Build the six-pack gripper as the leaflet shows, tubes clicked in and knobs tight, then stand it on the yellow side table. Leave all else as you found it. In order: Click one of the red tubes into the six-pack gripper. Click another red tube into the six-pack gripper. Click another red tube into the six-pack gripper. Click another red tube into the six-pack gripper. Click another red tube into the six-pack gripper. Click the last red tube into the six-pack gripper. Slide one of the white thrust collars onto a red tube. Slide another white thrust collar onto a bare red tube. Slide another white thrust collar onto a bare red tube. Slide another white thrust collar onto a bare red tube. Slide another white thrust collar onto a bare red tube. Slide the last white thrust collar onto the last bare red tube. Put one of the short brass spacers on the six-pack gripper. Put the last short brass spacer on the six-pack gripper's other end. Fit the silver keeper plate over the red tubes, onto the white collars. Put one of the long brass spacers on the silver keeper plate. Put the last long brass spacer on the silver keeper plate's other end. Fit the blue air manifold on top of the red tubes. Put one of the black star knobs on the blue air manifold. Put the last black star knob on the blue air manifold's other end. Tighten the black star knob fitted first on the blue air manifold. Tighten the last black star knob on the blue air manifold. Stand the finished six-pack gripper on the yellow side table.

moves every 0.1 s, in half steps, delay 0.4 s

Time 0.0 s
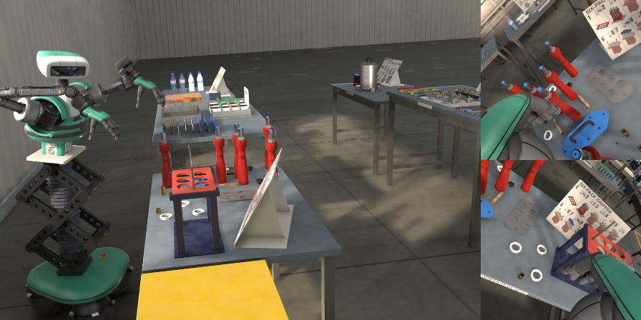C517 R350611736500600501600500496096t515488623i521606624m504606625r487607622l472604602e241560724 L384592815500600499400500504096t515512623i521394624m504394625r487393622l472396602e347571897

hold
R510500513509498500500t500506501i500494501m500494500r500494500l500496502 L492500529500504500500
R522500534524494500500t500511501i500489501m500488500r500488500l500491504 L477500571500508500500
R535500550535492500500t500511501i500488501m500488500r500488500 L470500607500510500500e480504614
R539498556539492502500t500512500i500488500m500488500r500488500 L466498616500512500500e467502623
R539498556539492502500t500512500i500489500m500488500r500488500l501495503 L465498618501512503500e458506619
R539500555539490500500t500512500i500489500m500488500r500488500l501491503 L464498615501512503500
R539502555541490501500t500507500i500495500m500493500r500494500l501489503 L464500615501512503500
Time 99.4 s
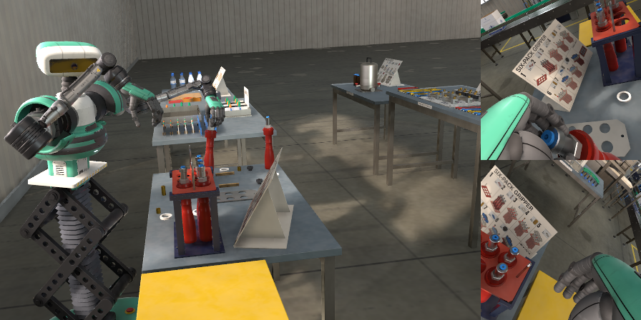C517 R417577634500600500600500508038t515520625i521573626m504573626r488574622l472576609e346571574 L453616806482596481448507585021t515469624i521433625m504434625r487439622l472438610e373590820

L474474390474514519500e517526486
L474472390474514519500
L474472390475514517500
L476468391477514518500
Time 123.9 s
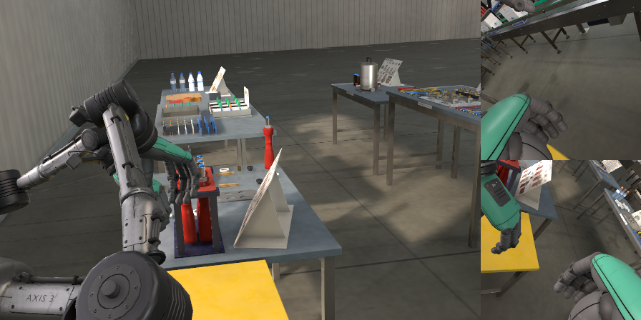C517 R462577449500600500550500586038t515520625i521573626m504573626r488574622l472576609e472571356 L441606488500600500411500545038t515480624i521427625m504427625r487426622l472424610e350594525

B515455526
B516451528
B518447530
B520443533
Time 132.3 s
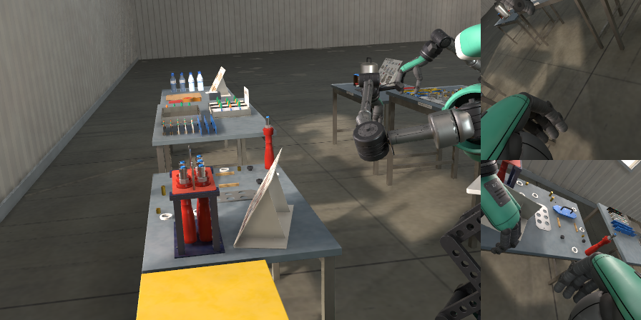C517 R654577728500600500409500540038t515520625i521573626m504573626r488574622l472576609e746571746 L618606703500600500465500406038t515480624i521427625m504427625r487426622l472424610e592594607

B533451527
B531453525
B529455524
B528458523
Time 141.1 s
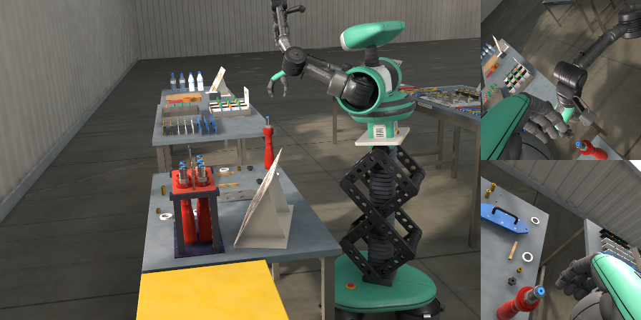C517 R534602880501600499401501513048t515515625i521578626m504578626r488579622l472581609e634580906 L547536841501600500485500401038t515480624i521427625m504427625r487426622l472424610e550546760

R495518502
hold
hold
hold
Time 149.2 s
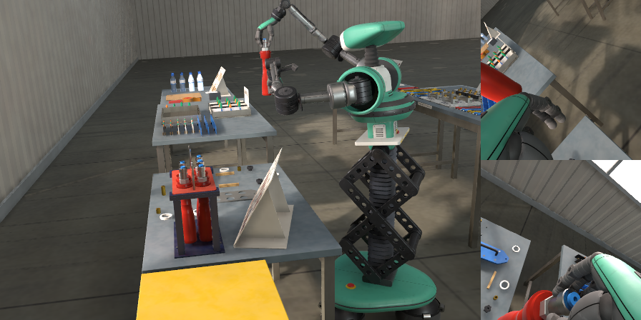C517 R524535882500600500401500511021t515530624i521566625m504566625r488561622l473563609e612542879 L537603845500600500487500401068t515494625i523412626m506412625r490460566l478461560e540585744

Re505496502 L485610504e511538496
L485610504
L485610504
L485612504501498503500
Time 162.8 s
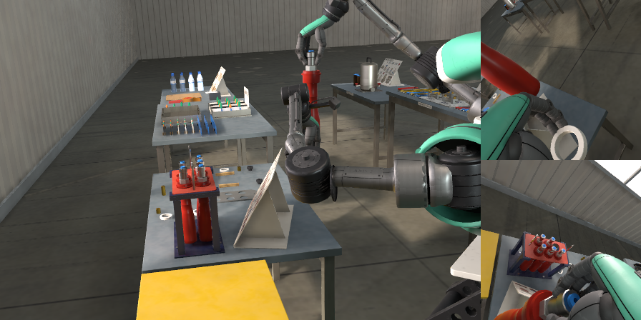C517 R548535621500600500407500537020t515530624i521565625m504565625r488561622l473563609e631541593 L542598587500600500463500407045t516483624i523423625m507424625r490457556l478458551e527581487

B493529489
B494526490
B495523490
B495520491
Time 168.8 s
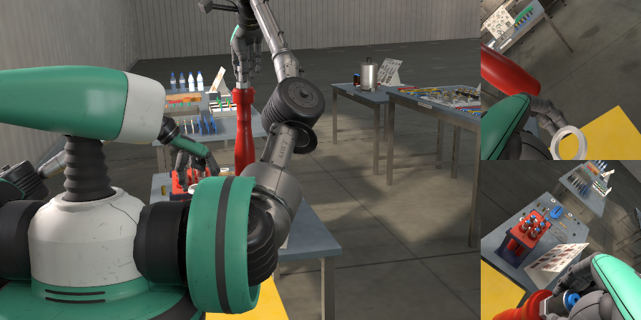C517 R494535548500600500482500598020t515530624i521565625m504565625r488561622l473563609e515541463 L462598535500600500402500482044t516483624i524423626m506424624r490457556l478458551e370581495

B498510497
B499505498
B500504497
B500508491
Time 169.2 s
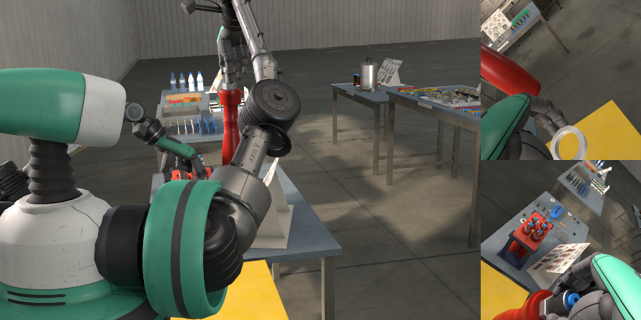C517 R487535546500600500484500599020t515530624i521565625m504565625r488561622l473563609e507541461 L455598534500600500401500484044t516483624i524423626m506424624r490457556l478458551e363581496

B501515485
B502521479
B502527474
B502533467
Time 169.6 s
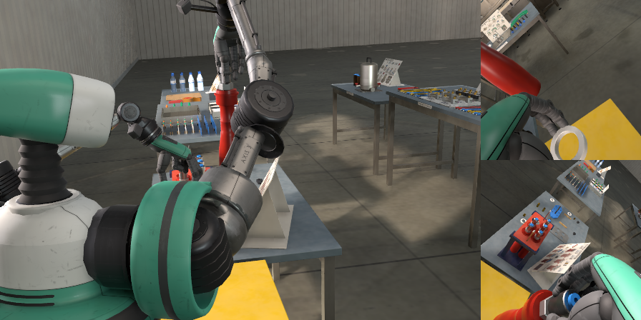C517 R486535546500600500485500599020t515530624i521565625m504565625r488561622l473563609e506541460 L454598534500600500401500485044t516483624i524423626m506424624r490457556l478458551e362581496

B503539461
B504544456
B504549452
B504554447
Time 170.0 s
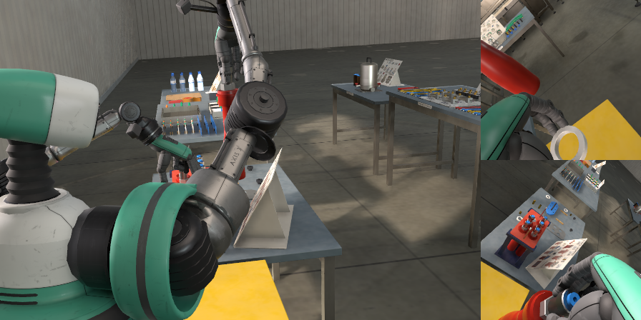C517 R486535544500600500491500600020t515530624i521565625m504565625r488561622l473563609e499541457 L453598534500600500400500491044t516483624i524423626m506424624r490457556l478458551e358581504

B505558443
B506562439
B507565436
B507567433
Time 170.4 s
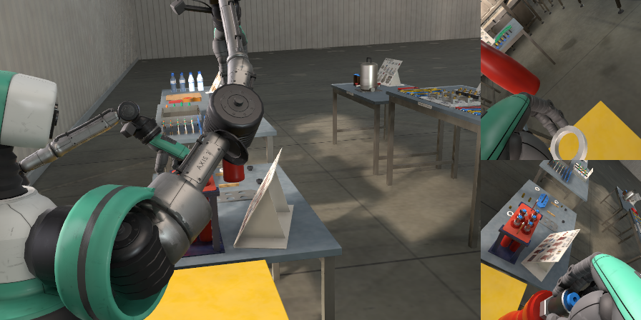C517 R486535540500600500502500600020t515530624i521565625m504565625r488561622l473563609e491541453 L452598534500600500400500502044t516483624i524423626m506424624r490457556l478458551e355581513

B507569432
B507570430
B507572429
B507572429
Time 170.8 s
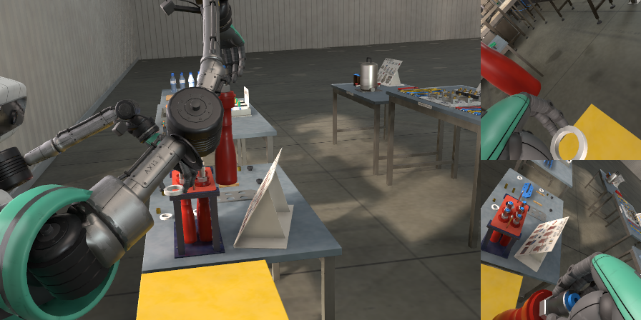C517 R484535535500600500521500598020t515530624i521565625m504565625r488561622l473563609e470541448 L450598535500600500402500521044t516483624i524423626m506424624r490457556l478458551e350581536

Lt499483497 B507572429
B508571430
B508570431
B507567433
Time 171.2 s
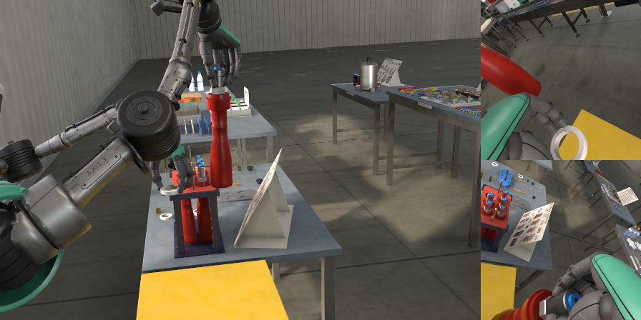C517 R481535530500600500539500592020t515530624i521565625m504565625r488561622l473563609e450541447 L448598537500600500408500540044t516483624i524423626m506424624r490457556l478458551e350581556

B506565435
B506562439
B505559442
B505554446
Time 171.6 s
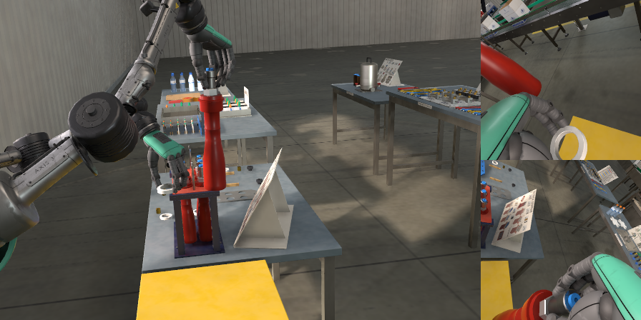C517 R478535526500600500554500584020t515530624i521565625m504565625r488561622l473563609e436541449 L446598539500600500416500555044t515483624i524423626m506424624r490457556l478458551e352581572

B504551450
B504546455
B503540460
B503534466
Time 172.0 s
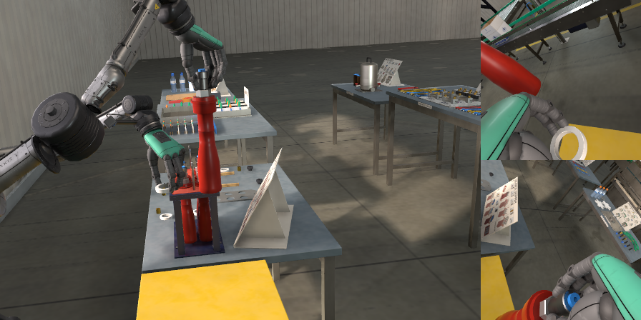C517 R473535523500600500570500572020t515530624i521565625m504565625r488561622l473563609e416541455 L445598541500600500428500570044t515483624i524423626m506424624r490457556l478458551e360581593

B502529472
Lt501483497m500509498 B501523477
B501517483
B500511490
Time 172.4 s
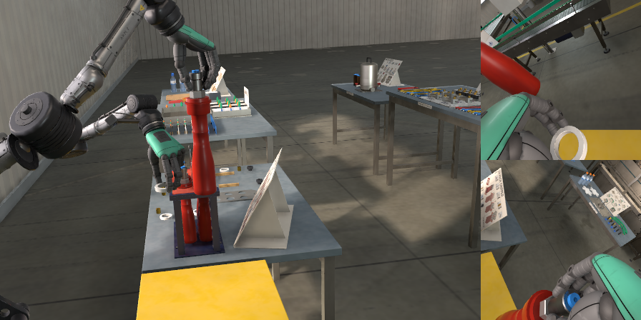C517 R470535521500600500578500563020t515530624i521565625m504565625r488561622l473563609e406541461 L444598542500600500437500578044t515483624i524423626m506424624r490457556l478458551e366581604

B500505496
B500503498
B501507498
B501513496
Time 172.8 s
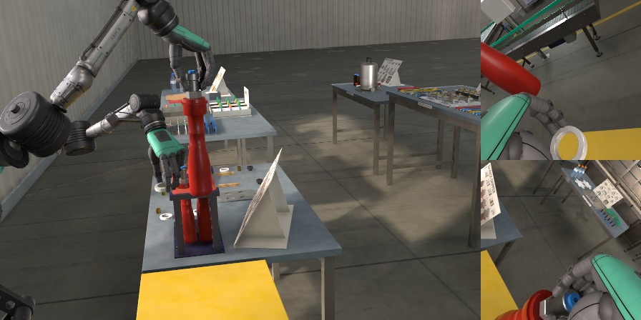C517 R469535520500600500581500558020t515530624i521565625m504565625r488561622l473563609e402541464 L444598543500600500442500581044t515483624i524423626m506424625r490457556l478458551e369581608

B501518495
B501523494
B501528493
B502533490
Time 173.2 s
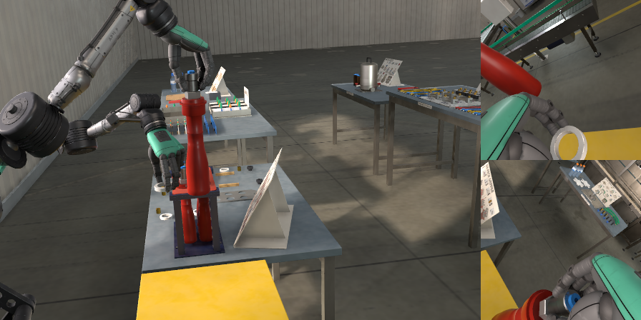C517 R469535520500600500582500557020t515530624i521565625m504565625r488561622l473563609e401541466 L444598543500600501443499582044t515483624i524423626m506424625r490457556l478458551e369581611

B502538489
B502543487
B502547487
B503551485
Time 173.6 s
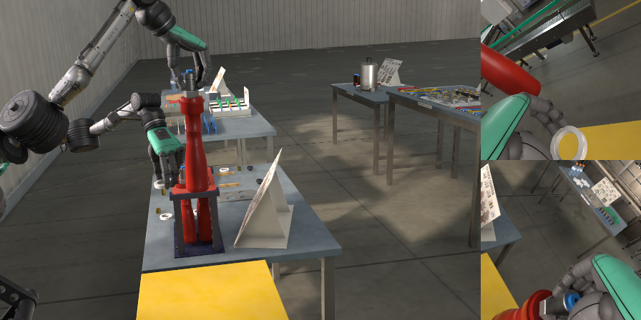C517 R467535528500600500583500556020t515530624i521565625m504565625r488561622l473563609e397541474 L442598551500600500444500583044t515483624i524423626m506424625r490457556l478458551e369581620

B503555485
B503559483
B504562482
B504564481
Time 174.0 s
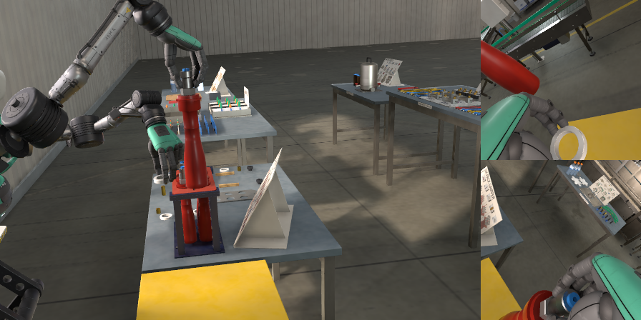C517 R463535539500600500585500553020t515530624i521565625m504565625r488561622l473563609e392541489 L440598563500600500447500585044t515483624i524423626m506424625r490457556l478458551e369581636

B504567481
B504569480
B505571480
B504572480
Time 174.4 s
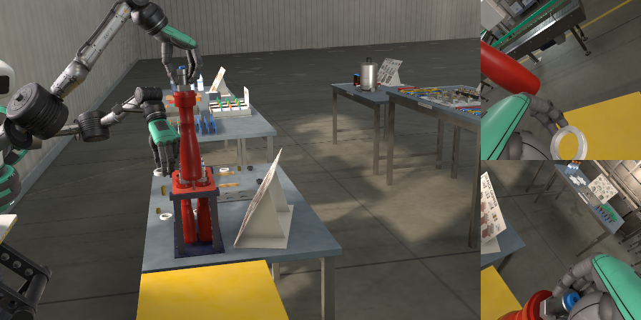C517 R459535555500600500587500549020t515530624i521565625m504565625r488561622l473563609e386541509 L437598581500600500451500587044t515483624i524423626m506424625r490457556l478458551e370581657

B504574479
Lt502484497 B505574478
B505574479
B504574479
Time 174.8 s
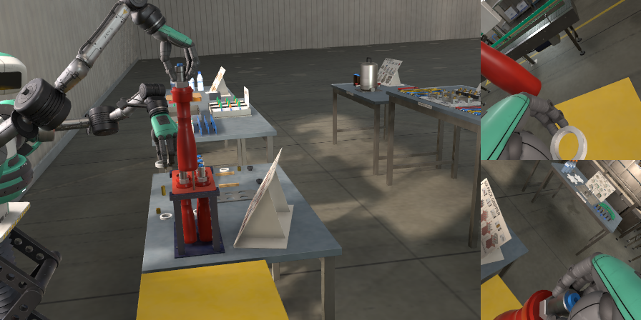C517 R456535574500600500590500544020t515530624i521565625m504565625r488561622l473563609e380541533 L435598601500600500456500590044t515483624i524423626m506424625r490457556l478458551e372581681

B504573479
B505572479
B505571480
B504570480
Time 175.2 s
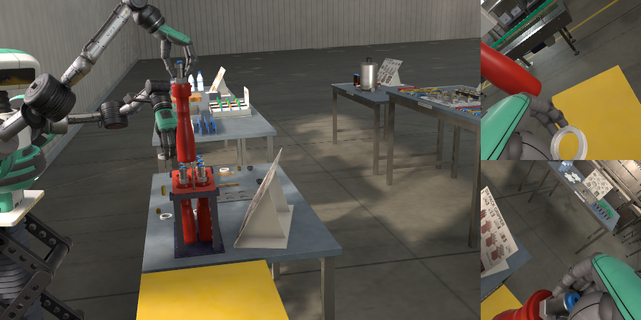C517 R453535595500600500592500539020t515530624i521565625m504565625r488561622l473563609e375541558 L434598623500600500461500592044t517483624i524423626m506424625r490457556l478458551e376581706

B504567481
B504564481
B504561482
B503559483
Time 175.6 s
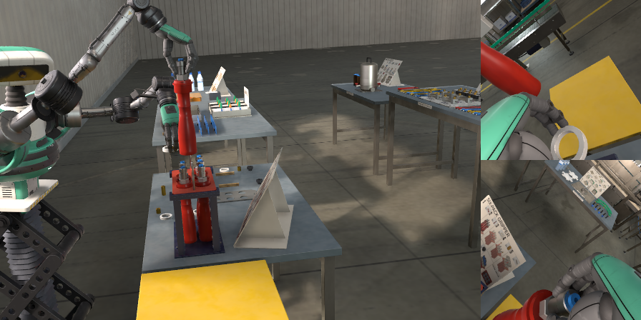C517 R452535615500600500594500533020t515530624i521565625m504565625r488561622l473563609e372541582 L434598644500600500467500594044t517483624i524423626m506424625r490457556l478458551e381581731

Lt499484497 B503555485
B503552485
B503547486
B502543487
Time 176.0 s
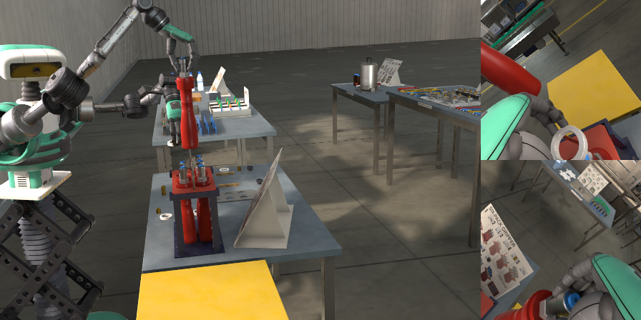C517 R452535633500600500596500528020t515530624i521565625m504565625r488561622l473563609e370541604 L436598663500600500472500596044t517483624i524423626m506424625r490457556l478458551e387581751

B502538489
B501534491
B501529492
B501523493
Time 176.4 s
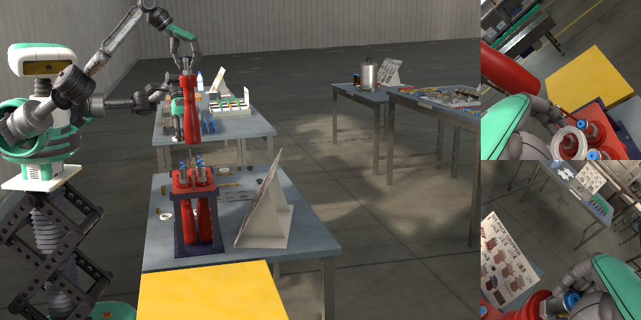C517 R453535647500600500597500524020t515530624i521565625m504565625r488561622l473563609e369541620 L438598678500600500476500597044t516483624i524423626m506424625r490457556l478458551e392581767

B501518495
Rt501522493i500484495 B501513497
B501508498
hold
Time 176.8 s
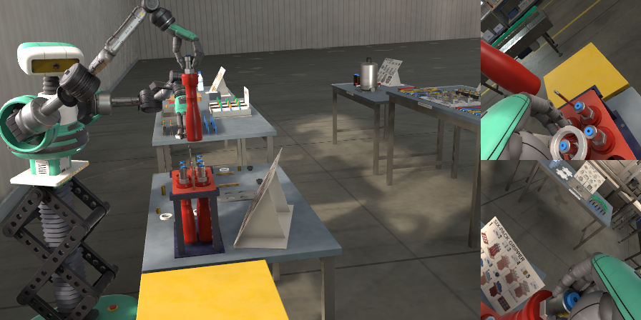C517 R453535656500600500598500522020t515530624i521565625m504565625r488561622l473563609e369541631 L439598687500600500478500598044t516483624i524423626m506424625r490457556l478458551e395581777

hold
Rt504522492
hold
hold
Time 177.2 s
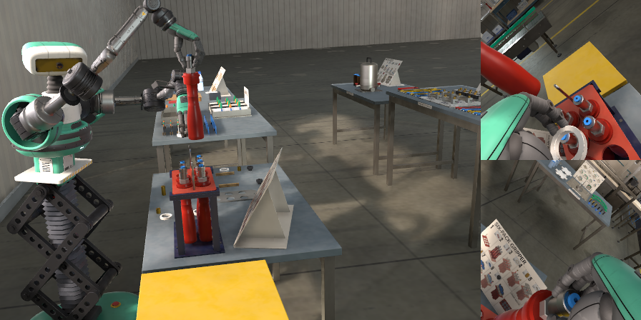C517 R454535660500600500598500521020t514530624i522565625m504565625r488561622l473563609e369541634 L440598691500600500479500598044t516483624i524423626m506424625r490457556l478458551e396581780

hold
hold
hold
R486510537501502494500 L484496532500484500500
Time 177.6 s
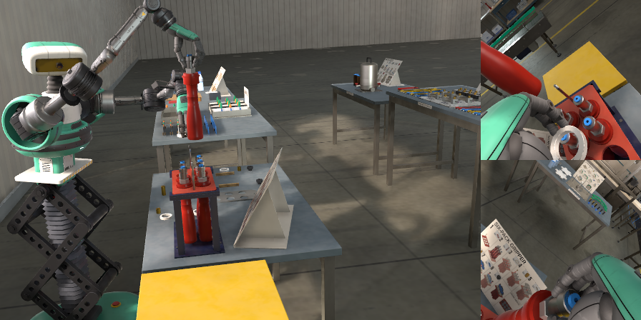C517 R453535659500600500598500521020t514530624i522565625m504565625r488561622l473563609e369541634 L440598690500600500479500598044t516483624i524423626m506424625r490457556l478458551e396581780

R473524576501504487500 L470492568500470500500
R455544592502504486500 L462490590500460500500
R440550581504504486500 L461488592500460500500
R424552563504502486500 L461488588500460500500
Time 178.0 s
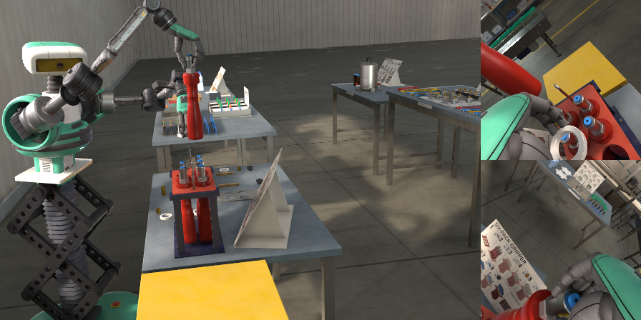C517 R453535659500600500598500521020t514530624i522565625m504565625r488561622l473563609e370542633 L440598690500600500479500598044t516483624i524423626m506424625r490457556l478458551e396581782

R413544549504502486500e480534445 L463488584499460502500
R404536543504504486500 L463490584501460503500
R404534543503504488500 L462490586501460503500
R420538539502504490500 L463490589502460501500e443482571
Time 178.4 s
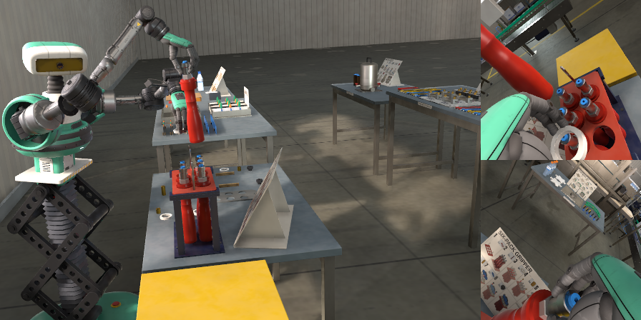C517 R445544676510599501598489518020t514531624i522565625m504566625r488561622l473563609e369553622 L433597708501600500453501588044t516483624i524423626m506424625r490457556l478458551e389582801

R441542529501502494500 L465488589502458501500
R468528514t504521492i498484494 L465488589502458501500
L464490587501460503500
R498498499502500501500 L464492587501460503500
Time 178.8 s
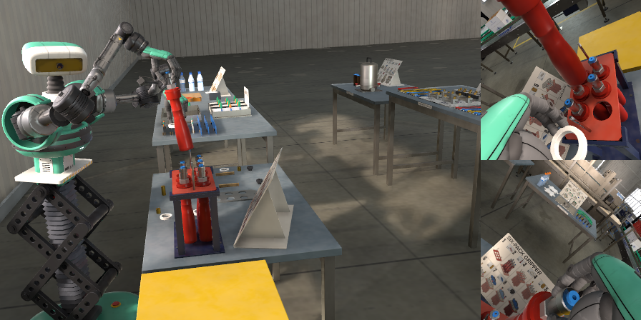C517 R427552685520598503597480516020t514531624i522565625m504566625r488561622l473563609e365558613 L425595724500600499431501572044t516483624i524423626m506424625r490457556l478458551e379581816

R500496500 L466490581499462502500
L477492553502476501500
L490496522502490501500
L499498502
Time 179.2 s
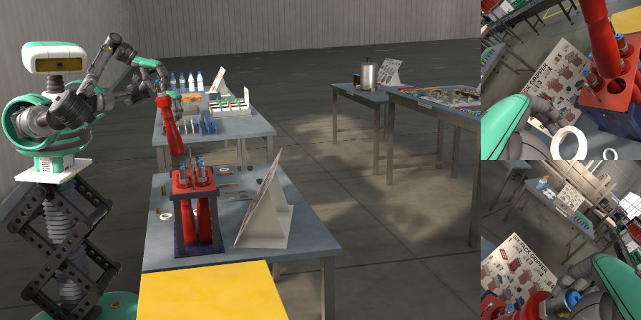C517 R421557688522597503596478515020t515531624i522565625m504565625r488561622l473563609e365559612 L418593742501600500413501550044t516483624i524423626m506424625r490457556l478458551e365578828

hold
hold
R497524503500500491500
R495552507500500485500
